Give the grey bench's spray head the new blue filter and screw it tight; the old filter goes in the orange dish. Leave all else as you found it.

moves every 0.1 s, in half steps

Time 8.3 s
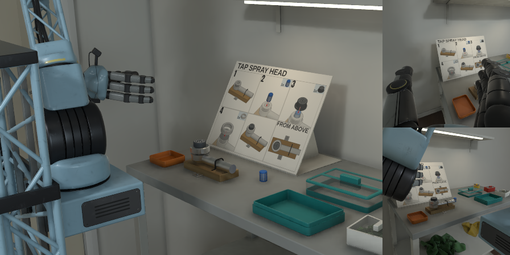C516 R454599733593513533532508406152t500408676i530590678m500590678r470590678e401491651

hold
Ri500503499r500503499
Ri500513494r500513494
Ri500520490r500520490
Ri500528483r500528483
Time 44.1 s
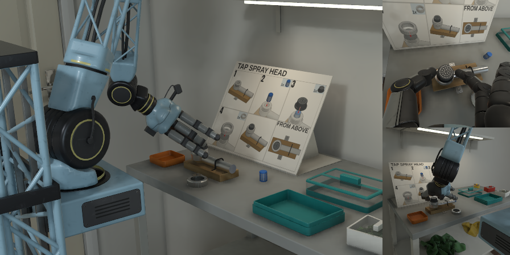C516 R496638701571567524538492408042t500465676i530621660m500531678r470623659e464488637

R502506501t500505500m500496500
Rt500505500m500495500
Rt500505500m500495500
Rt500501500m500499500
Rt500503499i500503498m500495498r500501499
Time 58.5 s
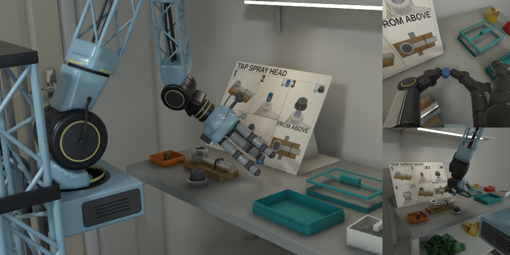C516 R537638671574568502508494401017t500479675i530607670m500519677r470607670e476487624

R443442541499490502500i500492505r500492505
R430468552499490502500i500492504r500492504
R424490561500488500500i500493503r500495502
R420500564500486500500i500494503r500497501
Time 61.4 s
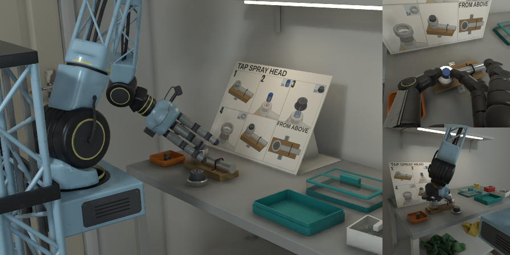C516 R496640702572566519530495405017t500479675i530595677m500519677r470594677e465489641

hold
Rt500505498m500492498
R500502500t500502499m500497499
Rt500499500m500500499
Rm500501500
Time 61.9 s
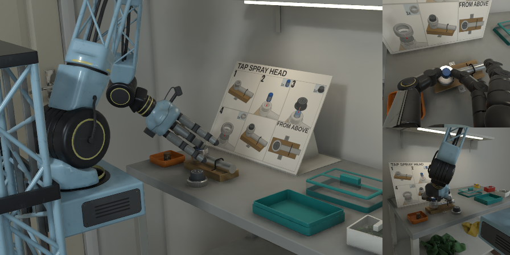C516 R496640702572566519530495405019t500478675i530595677m500520677r470594677e465490641

Rt500499500
Rt500499500m500501500
Rt500497500m500503500
Rt500493500i500510495m500506500r500510495
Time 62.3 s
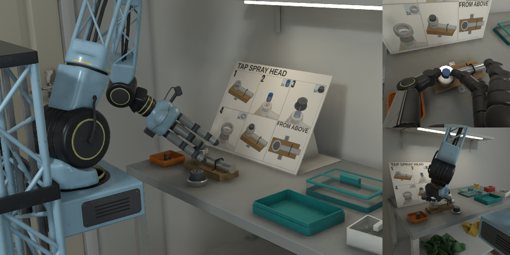C516 R496640702572566519530495405023t500476676i530595676m500522678r470595677e465490641

Rt500494500i500517491r500517491
Rt500499500i500519489m500501500r500521487
R499486497t500498500i500516489m500502500r500519487
R500468496t500495500i500512491m500505500r500513490
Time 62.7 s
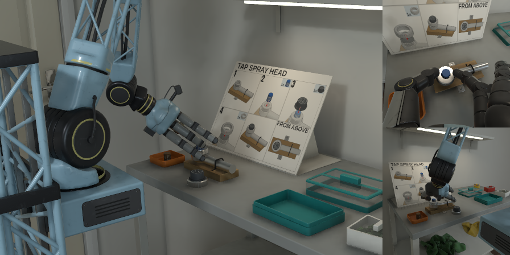C516 R496638701572566519530495405031t500472676i530616664m500526678r470618662e464489640

R495460476499512502500t500491500i500510492m500509500r500508493
R489464450498528506500t500492500m500508500r500503497
R484476430497540507500i500503497r500505496
R483490419498546506500t500497500r500503497e489492485
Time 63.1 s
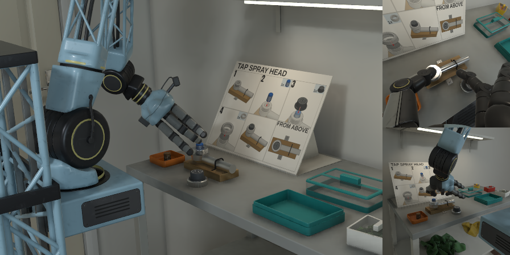C516 R494632692573569506513495401047t500464676i530623658m500534678r470620661e457483632

R482504416497550503500i500501499m500501500r500505496
R482516416494550499500i500504496r500502498
R483532432493540495500
R490552452495528496500i500504496
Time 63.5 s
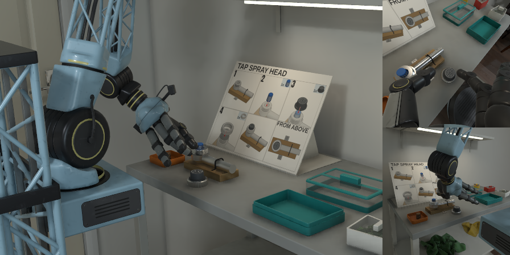C516 R490634674571568481480493402049t500463676i530622659m500535678r470624657e459485636

R497552472496518498500
R498536488498508499500
R499520497
R498510499i500504496
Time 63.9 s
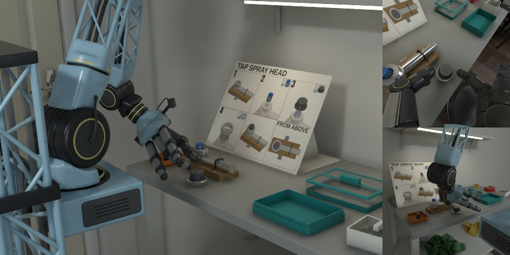C516 R490643671570567474472492404049t500463676i530622659m500535678r470625657e464491645

R500504500
hold
Ri500503497
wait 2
R505512498i500503497
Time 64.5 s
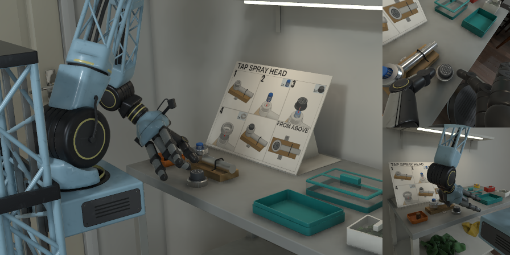C516 R490643671570567474472492404049t500463676i530621660m500535678r470625657e465492646

R513528495
R518536493t500504500m500496500
R518532493t500505500m500495500
R511520496
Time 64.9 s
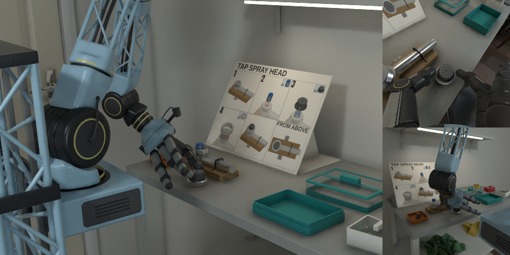C516 R493649670570567474472492404046t500464676i530621661m500533678r470625657e470496651

Rt500505500m500495500
Rt500505500m500495500
Rt500505500
Rt500505500m500495500
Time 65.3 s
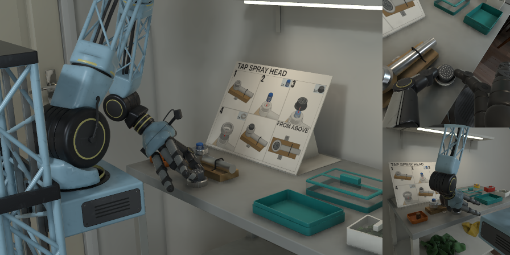C516 R494651669570567474472492404035t500469676i530621661m500528678r470625657e470497651

Rt500502500m500496499r500499501
R501500498t500504498i500501499m500491497r500494505
Rt500506498i500496503m500488496r500493506
Ri500493506r500492506
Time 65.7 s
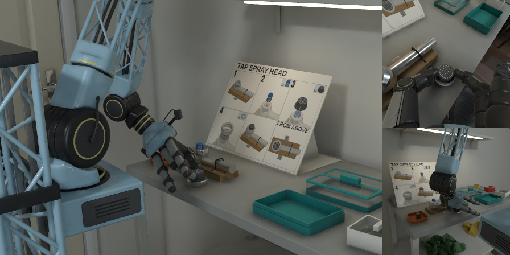C516 R494651669570567474472492404032t500470676i530616664m500526677r470619662e470497651

R500486500t500508498i500493505m500488497r500492506
R499468502i500495503m500489497r500492506
R499442506500496500500i500496503r500492505
R502422516499492502500i500493504r500492505
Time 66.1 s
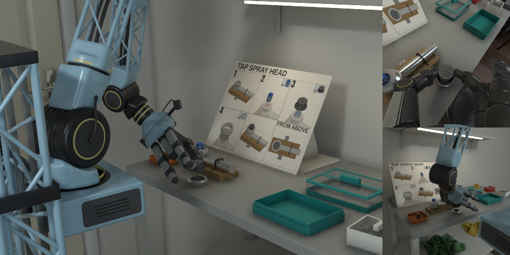C516 R494642670570567476475492404032t500471676i530610669m500526678r470609669e466492645

R502422536500480504500r500492505
R506438561500466504500i500497502r500492505
R509462580501456503500i500496502r500492505
R510484589502452501500
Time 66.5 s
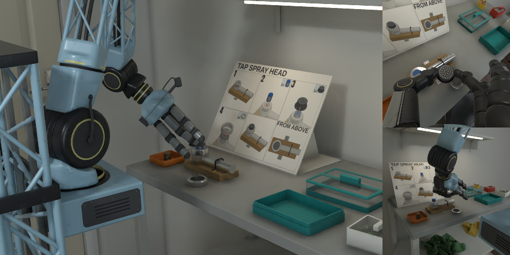C516 R495631682572569492496492400032t500471676i530605672m500526678r470601674e456483631

R507500586503452499500i500497501r500496502
R505508579502456496500i500497501e520510515
R503512558502468494500i500496502e524514519
R503514534502480496500
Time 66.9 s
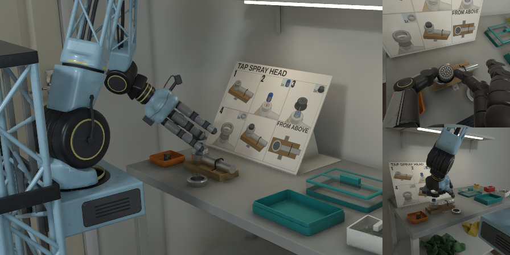C516 R496632700572568515528492404032t500471676i530598675m500526678r470597676e459484633

R502514516501490498500i500496502r500499500
R500510504503496499500
Rr500498500
hold
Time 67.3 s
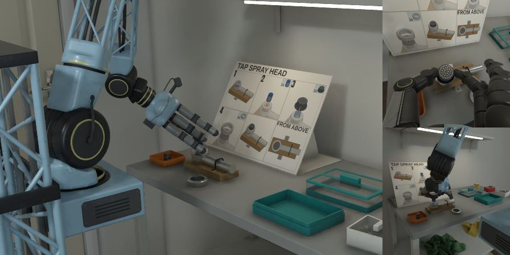C516 R496634701572567518530492405032t500471676i530596676m500526678r470595676e461486635

hold
R502502501
R501512498
R501524498
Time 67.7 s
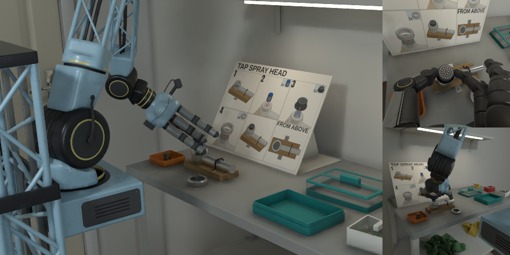C516 R496635701572567518530492405032t500471676i530596676m500526678r470595676e462486636

R500526500
R500520500t500506498i500499500m500492498
R498512499t500502499m500497499
R500506500t500499500i500501500m500501500
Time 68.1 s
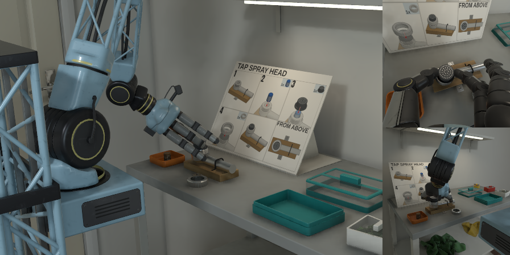C516 R496639701572567518530492405033t500471676i530595676m500527678r470595676e465489640

Ri500501500
Rt500499500
Rt500499500m500501500
Rt500496500i500502499m500503500r500502499
Rt500492500i500511494m500508500r500511495
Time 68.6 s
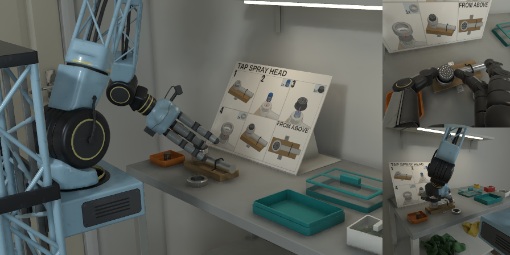C516 R496639701572567518530492405037t500468676i530596676m500529678r470595676e465489641

Rt500494500i500517490m500507500r500516491
Ri500520487m500504500r500521488
R500496500i500516489r500518488
R500482500t500496500i500512491m500504500r500513491
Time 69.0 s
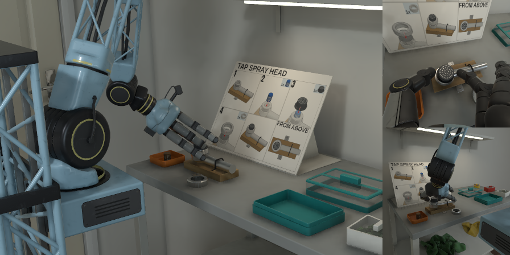C516 R496639701572567518530492405049t500463676i530617664m500535678r470618663e465489640

R500466496503504503500t500493500i500507494m500507500r500506495
R499460482521524518500t500490500m500510500r500504496
R501464468539544532500i500502498
R502476460544556540500i500504496
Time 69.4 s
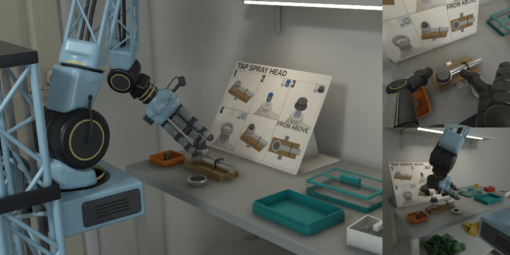C516 R496632698567573516513510401066t500455676i530621660m500544678r470622660e457482627

R500486459543562542500
R499494461539566541500r500503497
R500496459535568541500i500505496
R501498461531568539500r500503497
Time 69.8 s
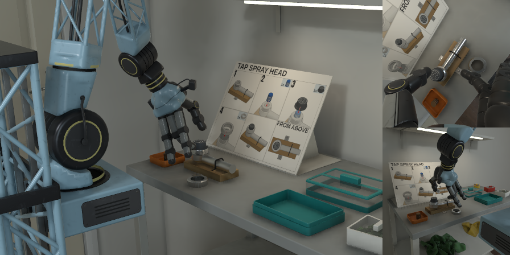C516 R496630690552585512467533412069t500452676i530621660m500545678r470620661e449477613

R502500464526566535500i500503497
R502500466521564533500r500503497
R501502463518566534500r500503497
R501504461514570534500r500506494
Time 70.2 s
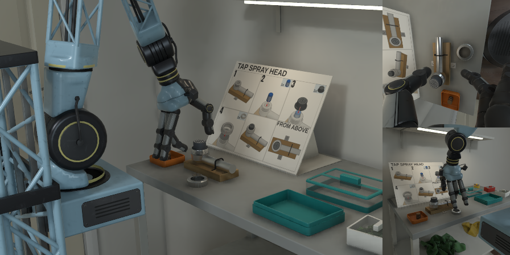C516 R496630681531595508417531453070t500452676i530625657m500545678r470618663e446475607

R501510461511574535500
R499522461507578534500
R500536459504580532500
R500550465501568529500
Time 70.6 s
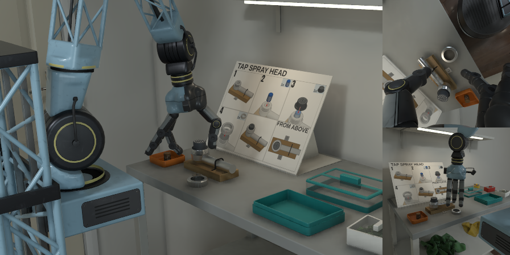C516 R495633674512599503401512502070t500452676i530625657m500545678r470619662e452476607

R501564477498546519500
R501560487498526510500
R500544496
R499524497499502502500
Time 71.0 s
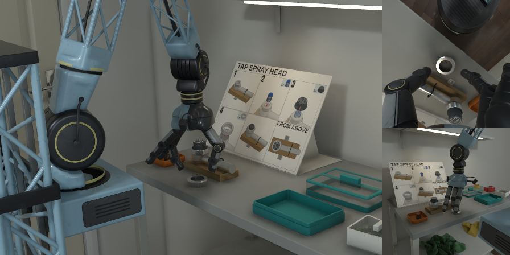C516 R495646669500600500406500533070t500452676i530625657m500545678r470619662e465481612

R499512497
hold
hold
hold
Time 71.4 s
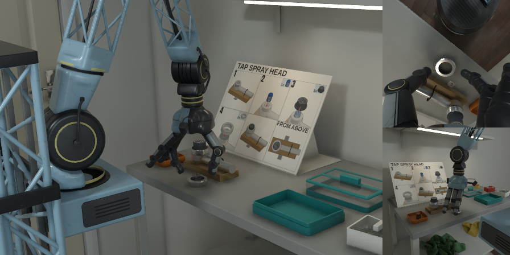C516 R495648669500600500406500533070t500452676i530625657m500545678r470619662e467481613

R502518501
R503532499t500502500m500498500
R504536500t500505500m500495500
R503526499
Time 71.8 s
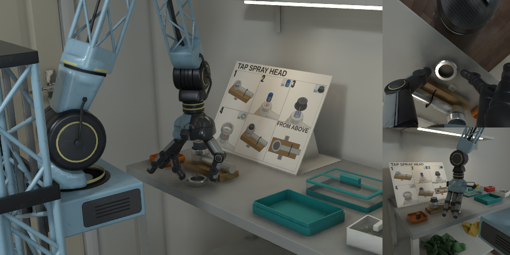C516 R496653669500600499406500533067t500454676i530625657m500544678r470619662e472484616

R500514500t500505500m500495500
R500504500t500505500m500495500
R501502498501500498500t500505500
Rt500505500m500495500
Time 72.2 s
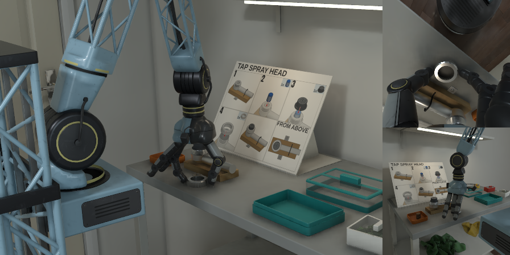C516 R496655669500600500406500533058t500459676i530625657m500541678r470619662e473484617

Rt500505500
Rt500501500m500495500
Rt500502500i500499501m500496500
Rt500506499i500495505m500490499r500503497
R502500501t500510498i500493506m500485497r500499501
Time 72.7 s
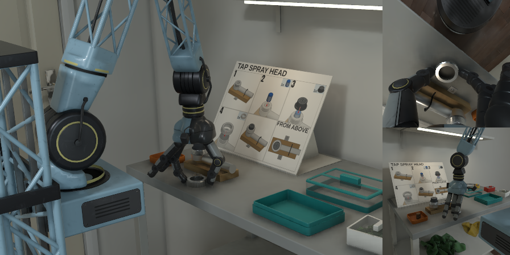C516 R496655669500600500406500533055t500461676i530624658m500539678r470619662e473484617

R502482501i500493506m500484497r500495504
R502458501500498500500t500511498i500492506m500484497r500494504
R499426506500490500500i500492506r500494505
R500410515500476500500i500492506r500494504
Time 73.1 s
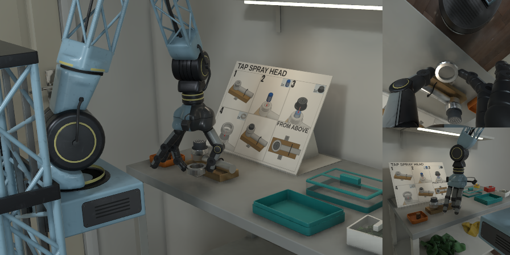C516 R496643670500600500404500527053t500462676i530613666m500538678r470611668e466481611

R502414536500454500500i500492505r500492505
R506430553500432500500i500492505
R507458564497416501500i500493504r500495503
R506482568497408501500i500493504r500496502e555516508
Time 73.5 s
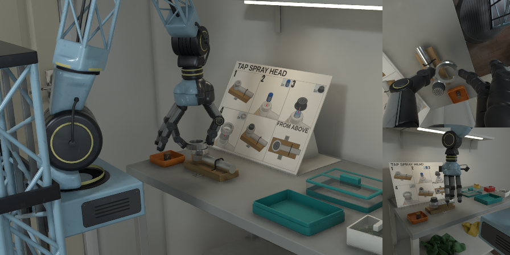C516 R497631682500600500403500474053t500462676i530604672m500538678r470604672e461479607

R507496570500408500500
R507500570502410501500i500495502r500497502
R506500568500412500500i500496502r500496502
R505502563500418500500
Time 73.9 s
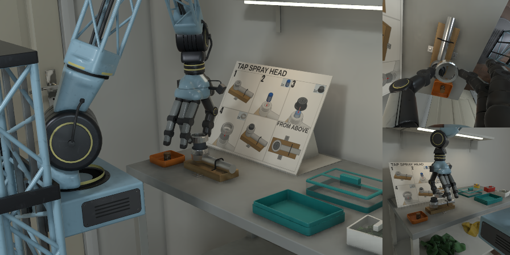C516 R498631696500600499442500419053t500462676i530598675m500538678r470599675e476484611

R504500547502436501500i500496502r500499500
R502500531502458501500i500497501r500499500e542522503
R500502515502480501500e534516497
Ri500499500r500497501e522510494
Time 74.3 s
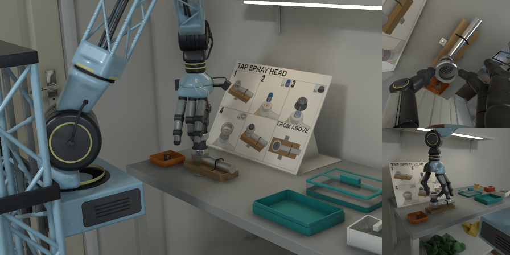C516 R498631702500600500466500406053t500462676i530595676m500538678r470597675e486489612

R500502500
hold
hold
hold
R500510500
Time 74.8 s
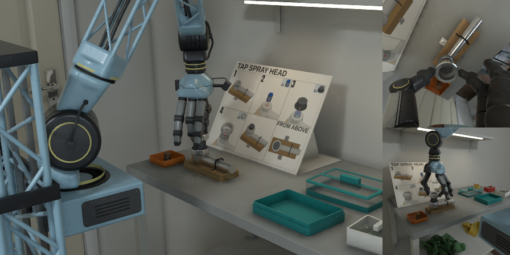C516 R498631702500600500465500406053t500462676i530594676m500538678r470595676e488490612

R500522500
R500528500
R500524500
R499520502
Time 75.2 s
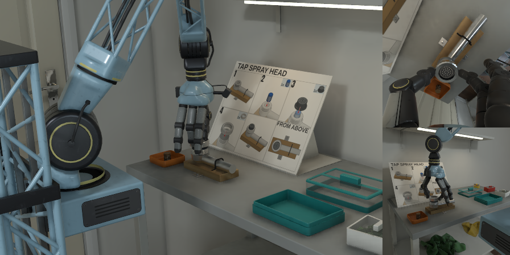C516 R498637703499600500465500406053t500462676i530594676m500538678r470595676e490492614

R502516501
R501514498
R501510498
R500506500
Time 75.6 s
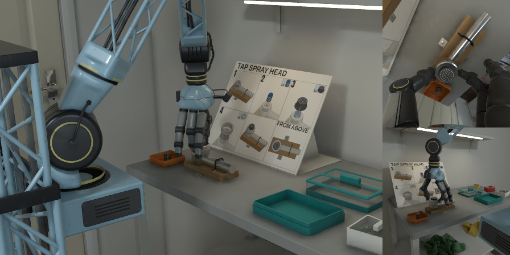C516 R498640703499600500465500406052t500462676i530594676m500538678r470595676e492493616

hold
hold
R500502500501520498500
R500500500501544498500
R498500499500570500500
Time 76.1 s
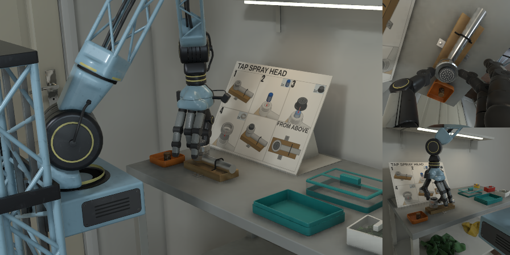C516 R498640703500600501451501413052t500462676i530594676m500538678r470595676e489492617

R500502500500590500500
R500500500500596500500
R498500499500596500500
R500502500500594500500
